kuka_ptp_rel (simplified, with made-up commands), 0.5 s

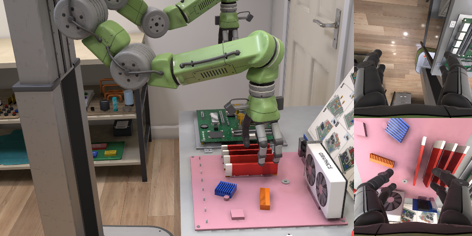R joints 8 -6 38 72 133 129 20, 491 -256 83, 2 0 -100, -27 96 -1, 81, tips 18 -49 146, 18 48 146, -18 48 147, -18 -48 147. L joints 24 -11 50 79 74 -163 147, 435 356 169, 0 0 -100, 13 -99 0, 126, tips 18 74 147, 18 -74 147, -18 -74 147, -18 74 147. Torso joints 784. Base. Camera 368 -1186 588, -8 91 -41, 100 7 -4

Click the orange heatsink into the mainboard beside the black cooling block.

R: PTP_REL {A1 11.54, A2 3.48, A3 -4.75, A4 -1.51, A5 3.27, A6 -4.32, A7 8.94}
R: GRIP(80.4)
